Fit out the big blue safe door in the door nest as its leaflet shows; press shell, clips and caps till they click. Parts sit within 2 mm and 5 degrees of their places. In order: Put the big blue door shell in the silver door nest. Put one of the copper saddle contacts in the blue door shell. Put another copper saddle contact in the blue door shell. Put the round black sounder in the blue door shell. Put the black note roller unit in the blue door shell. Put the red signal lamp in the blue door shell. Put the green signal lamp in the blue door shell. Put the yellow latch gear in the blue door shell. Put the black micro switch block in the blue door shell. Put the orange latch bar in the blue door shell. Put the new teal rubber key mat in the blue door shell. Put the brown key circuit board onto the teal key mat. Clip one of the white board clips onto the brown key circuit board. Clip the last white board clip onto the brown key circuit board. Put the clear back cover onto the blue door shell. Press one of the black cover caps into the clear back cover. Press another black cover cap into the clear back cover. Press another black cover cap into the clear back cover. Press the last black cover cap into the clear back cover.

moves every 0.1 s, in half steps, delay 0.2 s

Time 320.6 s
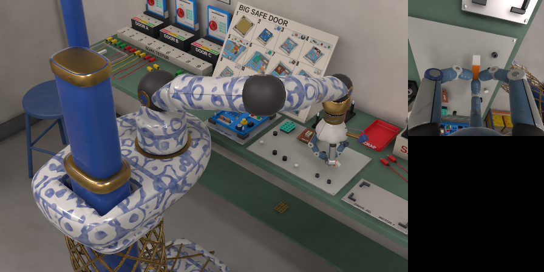C538 R585751549501600500411501455010t500485632i511508632m491505631e531659497

R418500597502508502500
R416500599502508500500t500505497i497493496
R416500599502506502500
R416500599502506502500
R416500597502508502500
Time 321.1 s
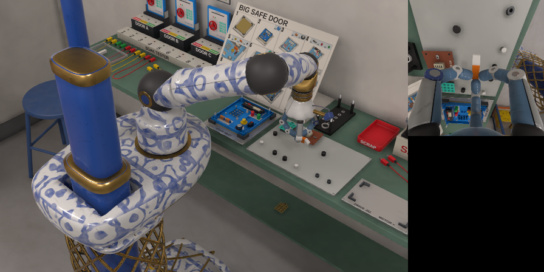C538 R566748573501600500408501461010t500485632i511507632m491505631e533652507

R416498597500508500500m500500501
R419500595500506500500
R423504592502506502500
R435514577502506502500t500504497m503499497
R453522557i496494497m502499498
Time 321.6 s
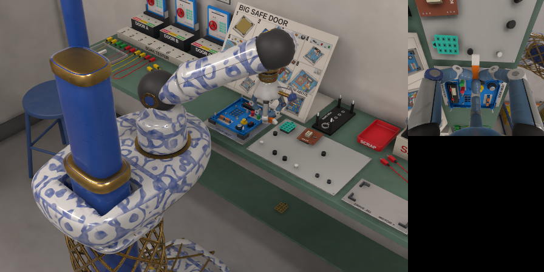C538 R544748598501600499406501467010t500485632i511507632m491505632e540648527

R474526531502502500500t500504498i497495498m501500499
R489524511i497495497
R496516502t500505497
Ri496495496
hold
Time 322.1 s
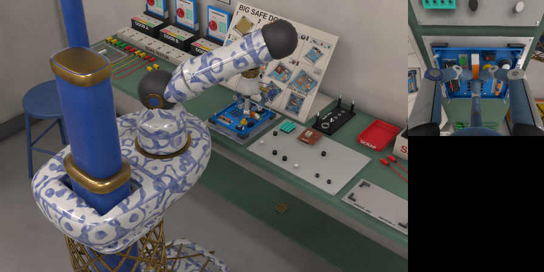C538 R534753611501600500405500470010t500485632i512507633m492505631e543650541

hold
hold
R502504498500502500500
R502506498
R500508500
